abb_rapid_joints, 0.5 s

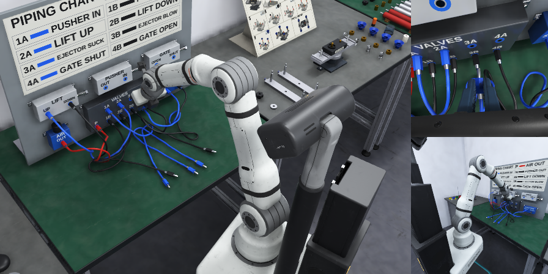R joints 15 19 106 -8 25 13, 639 -167 128, 46 -18 -87, -37 -93 0, 11. Torso joints 350. Base. Camera -219 809 1222, 37 -62 -69, -83 -55 4
MoveAbsJ [14.9,19.4,105.9,-7.7,25.5,13.0], vmax, fine, tool0;
g_MoveTo 11.4;
Set_torso [350.4];
Set_base [0.0,0.0,0.0];

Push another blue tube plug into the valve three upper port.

MoveAbsJ [16.3,22.4,102.9,1.9,24.9,-2.5], vmax, fine, tool0;
g_MoveTo 0.4;
Set_base [-0.1,0.0,0.0];
